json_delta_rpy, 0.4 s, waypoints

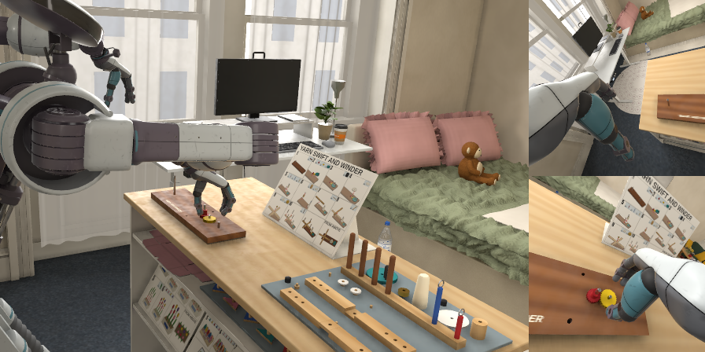R 642 191 70, 1 0 -100, 95 -30 1, 59, tips 21 17 153, 34 96 155, 10 97 155. L 453 577 382, 0 0 -100, -82 -57 0, 119, tips 21 14 152, 30 -130 154, 6 -130 154. Base. Camera -233 -1396 755, 54 79 -29, 84 -54 7

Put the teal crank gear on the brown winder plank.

{"right": {"position": {"x": 38.2, "y": -78.3, "z": 31.0}, "rotation": {"roll": 0.1, "pitch": 0.1, "yaw": -5.6}, "grip": 0.77, "thumb": {"thumb_x": 0.0, "thumb_y": -17.7, "thumb_z": 0.0}, "index": {"index_x": -0.5, "index_y": 18.3, "index_z": 0.1}, "middle": {"middle_x": -0.6, "middle_y": 18.2, "middle_z": 0.0}}, "left": {"position": {"x": -0.2, "y": -0.4, "z": 0.0}, "rotation": {"roll": 0.1, "pitch": 0.2, "yaw": 0.1}}, "base": {"forward": 0.0, "left": -0.1, "turn_left": 0.0}}
